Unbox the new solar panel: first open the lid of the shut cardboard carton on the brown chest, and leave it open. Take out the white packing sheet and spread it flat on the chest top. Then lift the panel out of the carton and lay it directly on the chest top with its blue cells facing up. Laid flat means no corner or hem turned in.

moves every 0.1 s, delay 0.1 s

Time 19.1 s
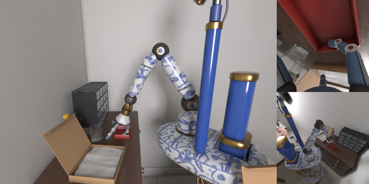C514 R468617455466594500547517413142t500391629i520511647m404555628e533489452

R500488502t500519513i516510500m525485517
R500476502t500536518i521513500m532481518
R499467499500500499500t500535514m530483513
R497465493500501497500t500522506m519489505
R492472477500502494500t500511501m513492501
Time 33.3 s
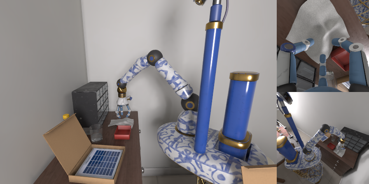C514 R471606506500600500543500410050t500467647i529517646m472516647e527498468

R494512497500468500500
R496517498500478500500e498509513
R498520499500489500500e499510516
R500522500499496501500e499510516
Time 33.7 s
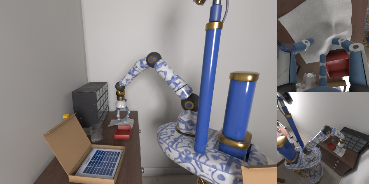C514 R469612505501600500570500428050t500467647i529517646m472516647e526501472

R500521500e499510514
R500520499e499510512
R500517500e498509509
R500510500e498505504
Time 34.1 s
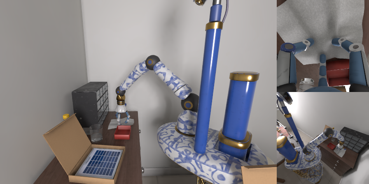C514 R469622505500600500571500430050t500467647i528517646m472516647e525506479

Re499501501
Rt500499500
hold
R501500500
R500492500m499501500
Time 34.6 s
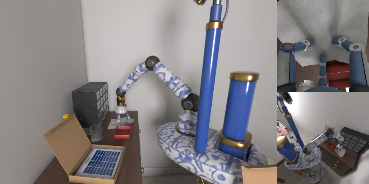C514 R469622505500600500571500430050t500467647i528516646m472516647e525506479

R500480500
R500469500
R500464500
R500465500
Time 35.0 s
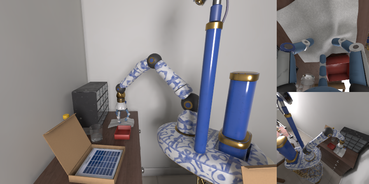C514 R469613505499600500571500429050t500467647i528517646m471517647e528503477

R500469500m501500500
R500481500
hold
hold
